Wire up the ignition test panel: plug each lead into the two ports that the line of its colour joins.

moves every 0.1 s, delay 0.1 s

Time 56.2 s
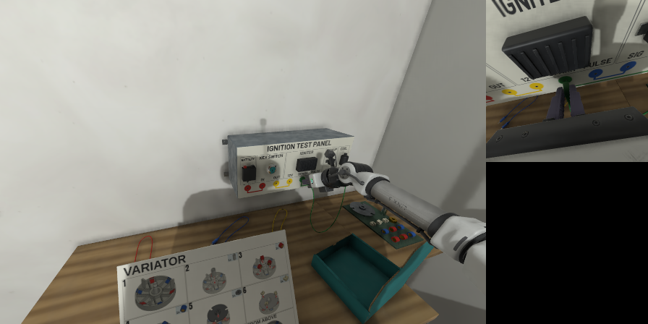C524 R563590395477557579596500528012e580556259

R497499508
R497499510
R497499511
R496500512
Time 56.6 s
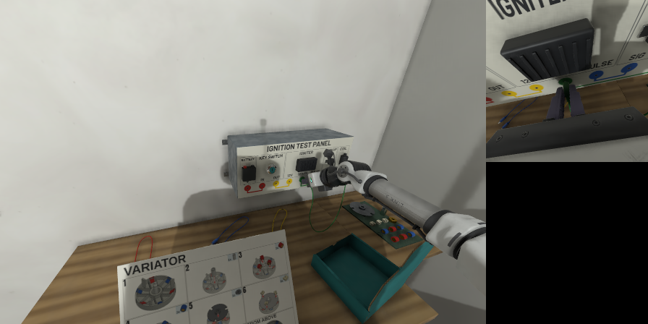C524 R562590398477558578596500528012e580556261

R497500511
R497499511502500500500
hold
hold
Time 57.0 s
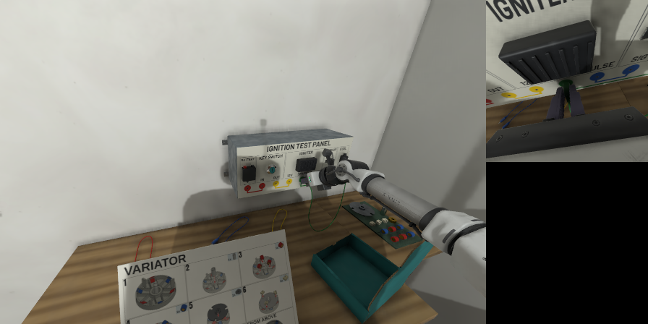C524 R562590398476559577596500529012e580556263

hold
R498499507
R499499503
R500499500
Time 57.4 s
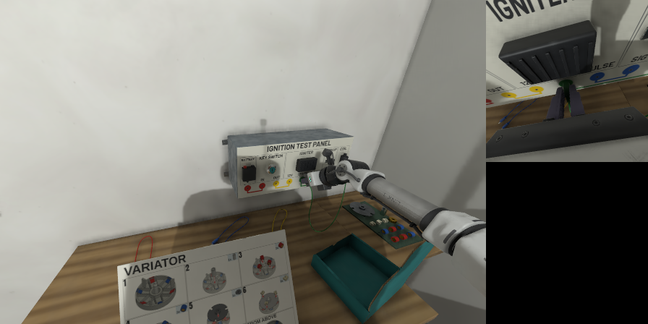C524 R562590397477558578596500529012e580556261

R500499498
R500499498
R500499498
hold
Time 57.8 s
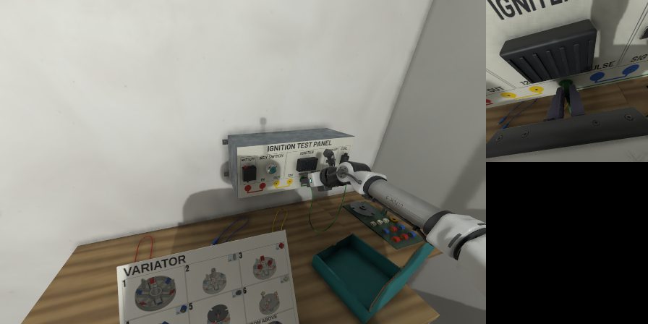C524 R562590397477557579596500528012e580556260

hold
hold
R500499500
R499499502500500500513
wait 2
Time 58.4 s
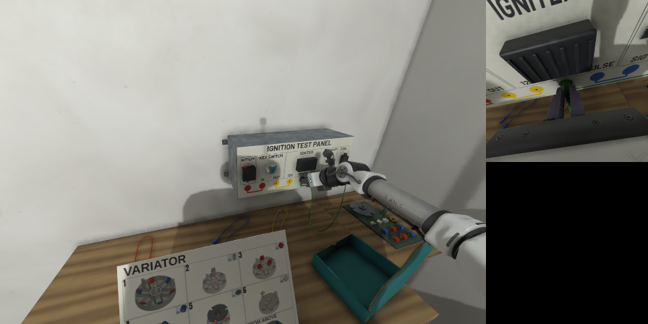C524 R562590397477557579596500528012e580556261

hold
hold
hold
R501500499
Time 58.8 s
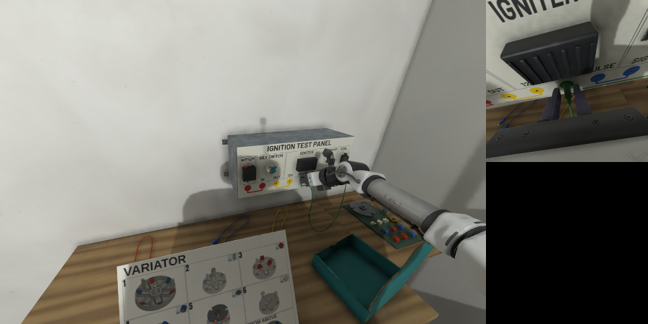C524 R562589398477557579596500528025e580556261

R502497494
R502494487500499500503
R500491477499498499500
R494491469497496499506
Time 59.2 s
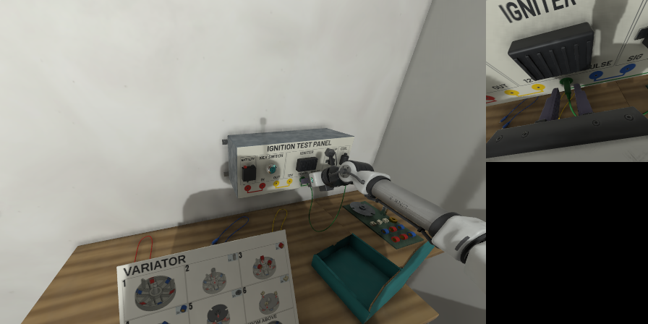C524 R562588394476557579596500529028e580555258

R481493465495493498500e503499476
R469498464493490498508e503503481
R461501466491488497500e501500487
R460503468491487497500e501501493
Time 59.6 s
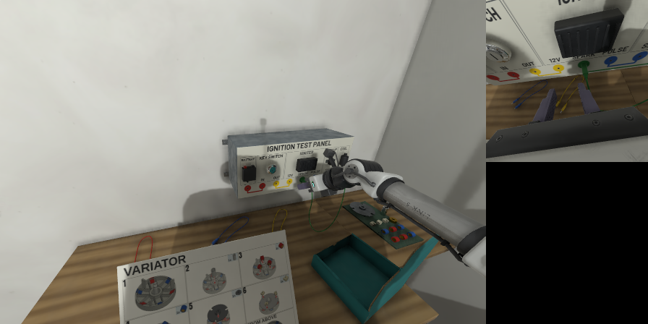C524 R554586380470563572592499539042e581555249

R467503476493490497500e501501497
R478503483495493498500
R488501492497496499500
R495501497498498500503
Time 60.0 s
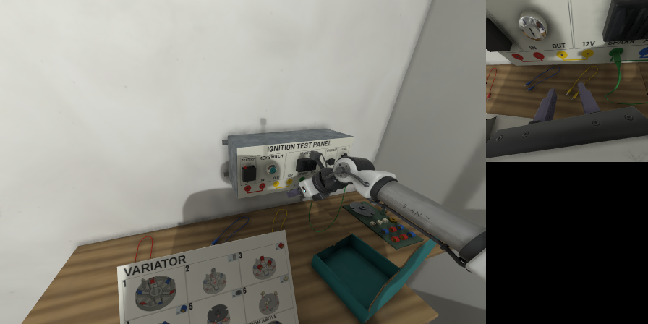C524 R542587370465571561586499550042e582555246

R499500500
hold
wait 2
R499501500
R496505501499498500500
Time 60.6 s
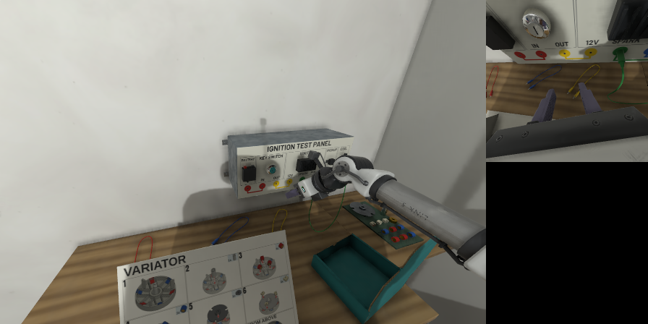C524 R542587370464571560586500551045e582555247

R490512502498494500500e500502509
R483521503497489500500e499501516
R476529503495485500500e498501522
R469535502494481500500e497503529
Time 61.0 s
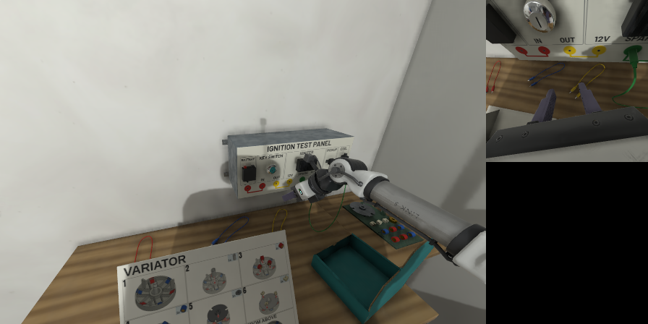C524 R538591371460573556582501558045e581555250

R463540501494478501500e496505534
R458544499494474502500e493504539
R455546496495472503500e491506542
R452546493496471505500e488506544
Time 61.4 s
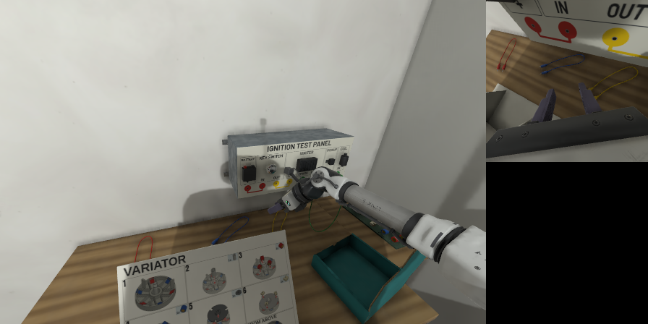C524 R523607371445576535560508579045e580557264

R452544491497470506500e484506546
R453542489499470507500e481506546
R455539488501472509500e478506544
R458535488502474510500e476506542
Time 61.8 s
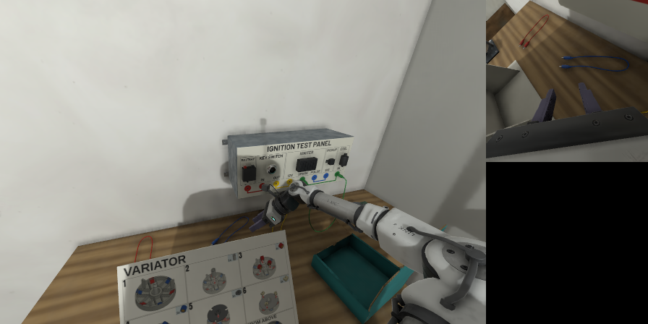C524 R504626368431572505522515596045e573559282

R462531489503476510500e475506539
R465527490504479510500e474505536
R470524491505482510500e475504531
R475520493505485509500e477504526
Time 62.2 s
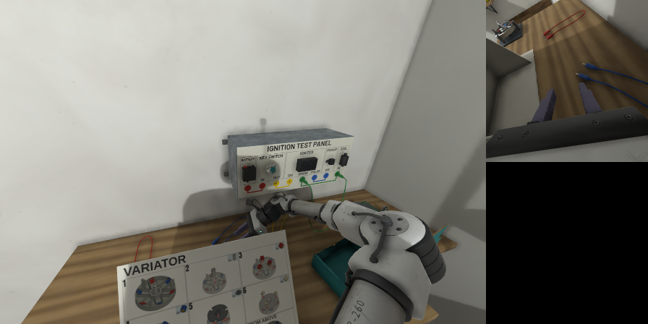C524 R486640362423560480483511598045e561562302

R480516494505488507500e479502522
R484513496504491506500e482501517
R489509497504494504500e487501512
R493506498503496503500e492501507
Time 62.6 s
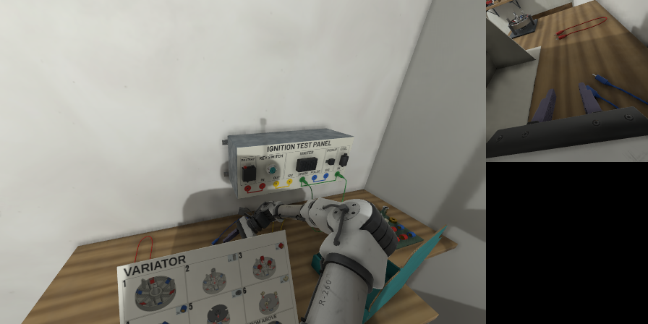C524 R478647360421554471467502594045e553564309

hold
hold
R500500501500500500487
R498502505
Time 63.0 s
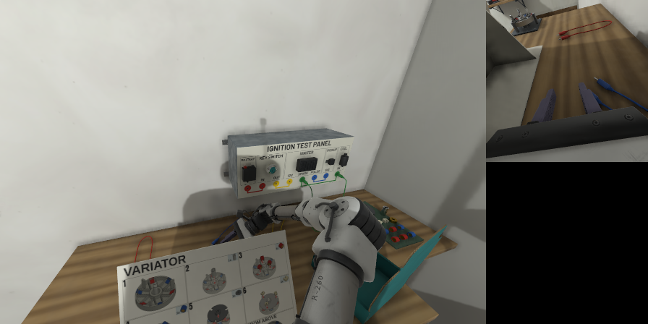C524 R477648360421553470464500593045e552563310

R494505510e497512506
R490507517e495520510
R489509521e494526512
R489510521e493527512
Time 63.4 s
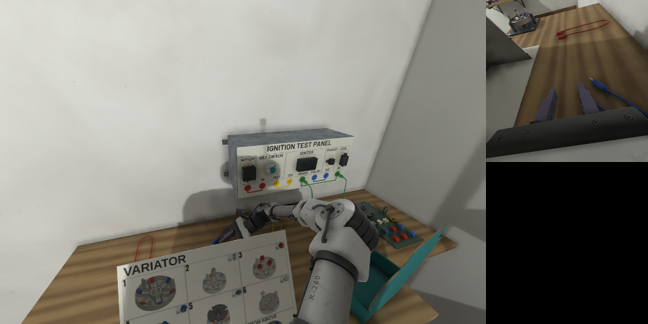C524 R475650364421553470464500593032e551568312

R491512517500500500500e491522511
R494513511e492515508
R498513505e496513505
R500512501e498509503
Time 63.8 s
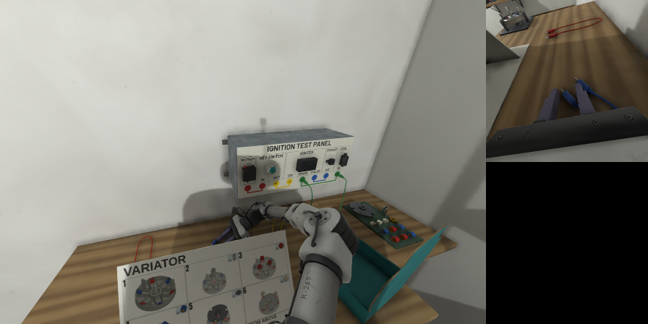C524 R471654371421553469464500593032e548577317

R500508500e499506502
R500504500
hold
R500504500500500499500
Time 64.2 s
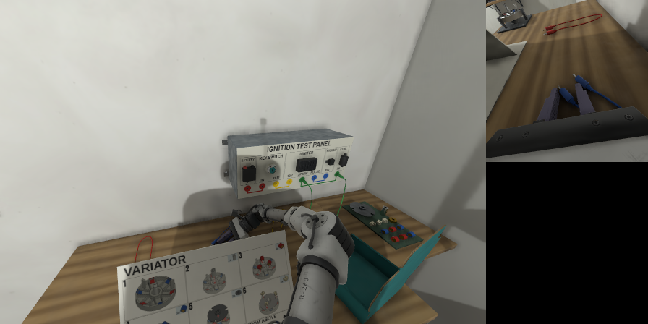C524 R471657371421552469464500593032e547580318

R500504500500500499468
hold
hold
hold
hold
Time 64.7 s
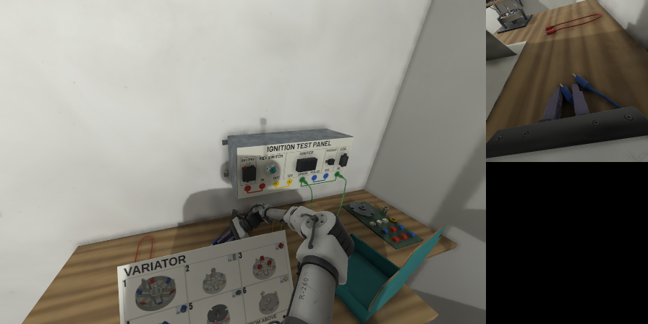C524 R471657371421553469464500593013e547580318

hold
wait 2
R500499497500501500500
R502493494
R504482489500502501500
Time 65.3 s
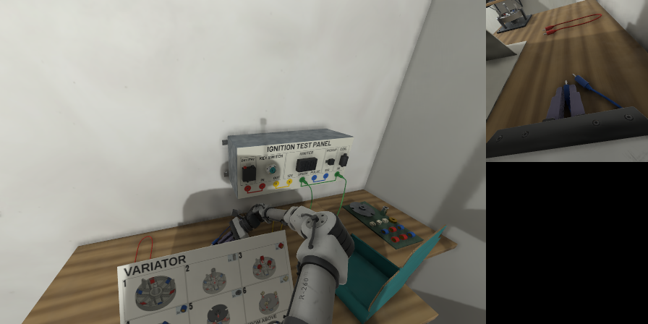C524 R471657371421553470464500593012e548579317

R506473487499504502500
R508468485499505502500
R509468483499504503500
R508467483499504503500
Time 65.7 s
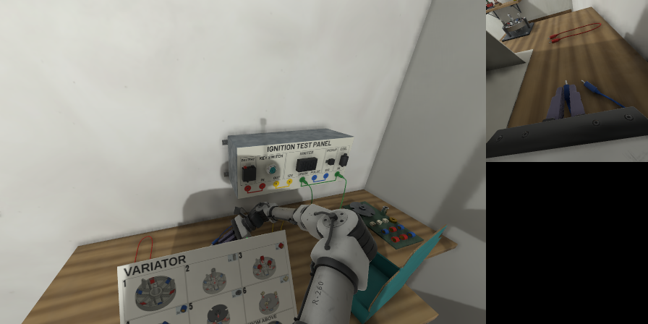C524 R473648366418551473469500595012e554572311

R508467483499505503500e521484474
R508468484499505502500
R508471485499504502500
R506477489499503502500
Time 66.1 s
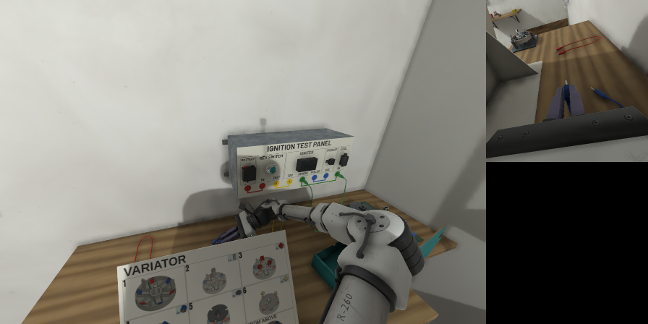C524 R477634359415548478476500597012e563564300

R504485493e509496487
R502493496
hold
hold
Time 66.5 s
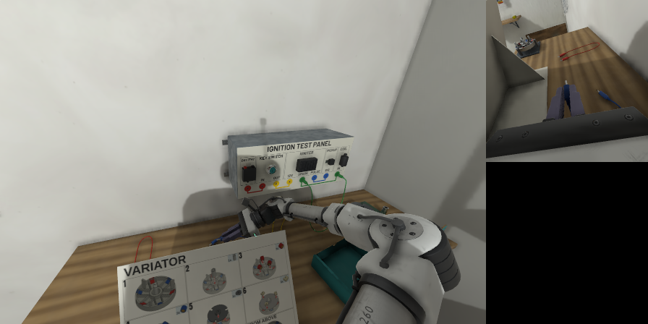C524 R479627355414546480478501598012e567561294

hold
R499500500
R499498500e502502498
R497494499501501499500e504502495
R496489497e507504492
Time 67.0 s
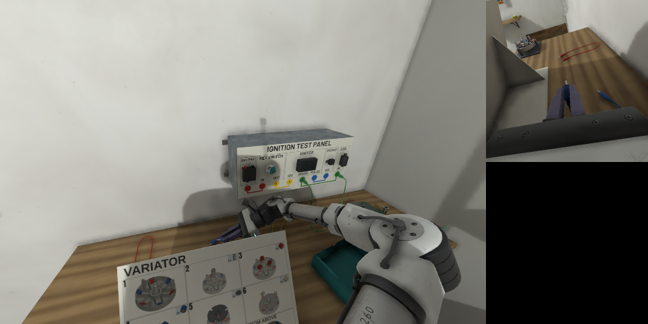C524 R479627355414546480478501598012e567561293

R494483496501502498500e510506489
R494478496500503497500e513510486
R495474497500505496500e514512484
R497470497501507495500e515514481
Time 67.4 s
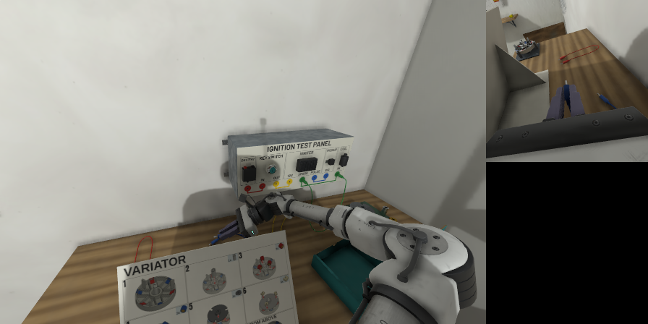C524 R476621354414549483481500598012e571563290

R499466499501510495500e515515480
R501463501501513495500e514514480
R504462503500516495500e513512480
R506461504499518495500e510509483
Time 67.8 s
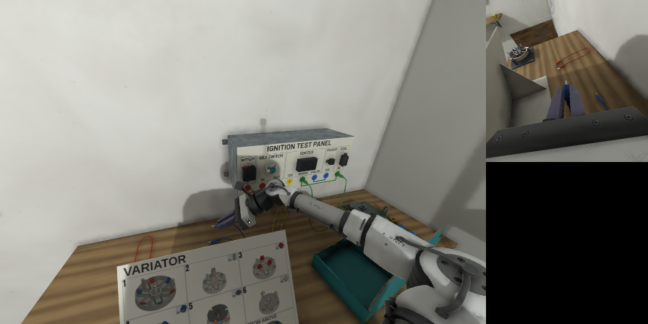C524 R476607353417555495494500600012e576568282

R508461504499519496500e508505484
R510462504499520496500e506501486
R512462505499520496500e505498487
R512463504499519497500e502493490
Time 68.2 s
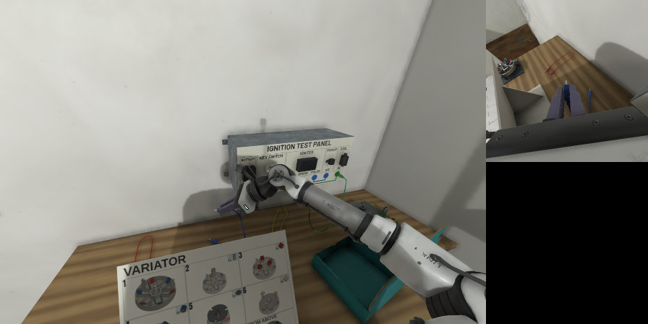C524 R480589355423561519524500597012e580570274

R512466503499518497500e501491491
R512469502498517497500e500491494
R511472501498515498500e500492495
R510477501499512498500e499492497
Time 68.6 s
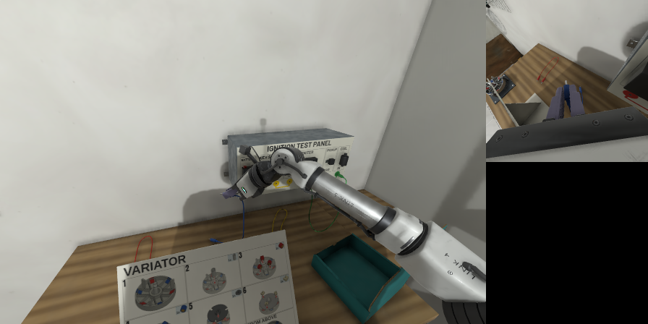C524 R485575356433565536547500588012e581567271

R507484500499509499500e499493497
R504491500500505499500e499495498
R502496500500502500500
hold
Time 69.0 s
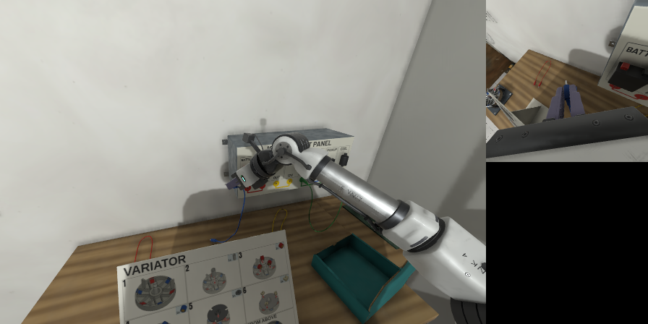C524 R487569356438566542556500583012e580565270

hold
hold
hold
hold
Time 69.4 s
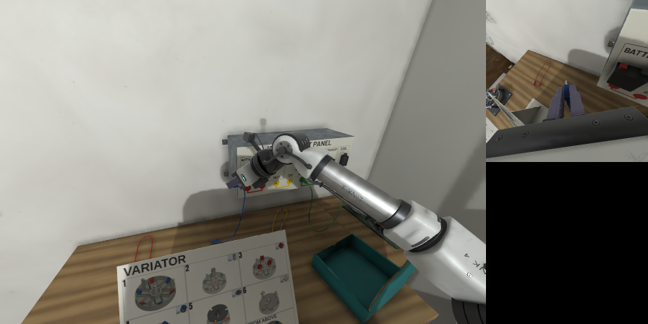C524 R487569356438566542557500582012e580565270

R497496504502501501500
R494490510504503503500
R488482519507505507500
R484476525510507510500
